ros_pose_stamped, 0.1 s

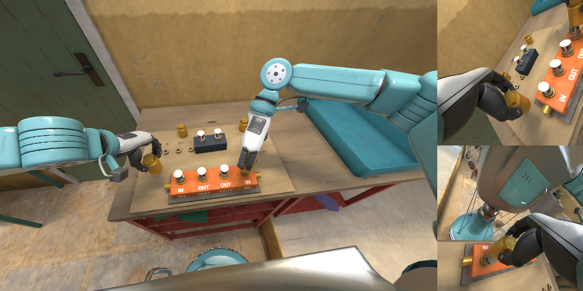R 386 -133 174, -1 0 -100, -79 62 0, 38, tips 15 20 124, 24 73 126, 6 73 125. L 421 159 169, 0 0 -100, -91 42 0, 38, tips 15 -20 124, 24 -72 125, 7 -73 125. Base. Head -8 51. Camera 160 -10 535, 62 -8 -78, -13 -99 0
right_pose: {position: {x: 0.3857, y: -0.1326, z: 0.1745}, orientation: {x: 0.437, y: -0.900, z: -0.001, w: 0.003}}
right_gripper: {position: 0.0375}
right_thumb: {thumb_x: 0.0153, thumb_y: 0.0205, thumb_z: 0.1242}
right_index: {index_x: 0.0238, index_y: 0.0731, index_z: 0.1255}
right_middle: {middle_x: 0.0059, middle_y: 0.0730, middle_z: 0.1252}
left_pose: {position: {x: 0.4211, y: 0.1590, z: 0.1690}, orientation: {x: -0.539, y: 0.842, z: 0.000, w: 0.001}}
left_gripper: {position: 0.0375}
left_thumb: {thumb_x: 0.0150, thumb_y: -0.0199, thumb_z: 0.1244}
left_index: {index_x: 0.0241, index_y: -0.0717, index_z: 0.1255}
left_middle: {middle_x: 0.0066, middle_y: -0.0731, middle_z: 0.1250}
base: {forward: 0.0000, left: 0.0000, turn_left: 0.000}
head: {pan: -0.132, tilt: 0.893}

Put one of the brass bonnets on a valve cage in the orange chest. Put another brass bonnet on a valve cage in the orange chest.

right_pose: {position: {x: 0.3889, y: -0.1159, z: 0.1754}, orientation: {x: 0.506, y: -0.862, z: -0.001, w: 0.003}}
right_gripper: {position: 0.0228}
right_thumb: {thumb_x: 0.0162, thumb_y: 0.0382, thumb_z: 0.1196}
right_index: {index_x: 0.0228, index_y: 0.0643, index_z: 0.1240}
right_middle: {middle_x: 0.0057, middle_y: 0.0632, middle_z: 0.1223}
left_pose: {position: {x: 0.4158, y: 0.1416, z: 0.1730}, orientation: {x: -0.528, y: 0.849, z: 0.000, w: 0.001}}
left_gripper: {position: 0.0229}
left_thumb: {thumb_x: 0.0180, thumb_y: -0.0389, thumb_z: 0.1204}
left_index: {index_x: 0.0228, index_y: -0.0623, index_z: 0.1236}
left_middle: {middle_x: 0.0063, middle_y: -0.0636, middle_z: 0.1221}
base: {forward: 0.0001, left: 0.0000, turn_left: 0.000}
head: {pan: -0.131, tilt: 0.892}
